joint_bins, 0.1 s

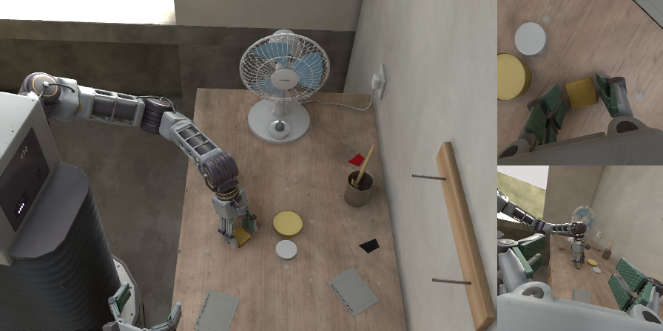R joints 28 43 4 102 -56 81 -51, 554 -258 272, 15 99 -7, 99 -15 1, 112. L joints 58 28 -50 92 -124 92 15, 666 95 30, 28 -18 -94, -54 -84 1, 64. Torso joints 275. Camera 849 -758 1424, -12 61 -78, 98 22 2

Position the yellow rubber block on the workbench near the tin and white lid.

128 128 128 128 128 128 128 255 128 128 128 128 128 128 128 94 128
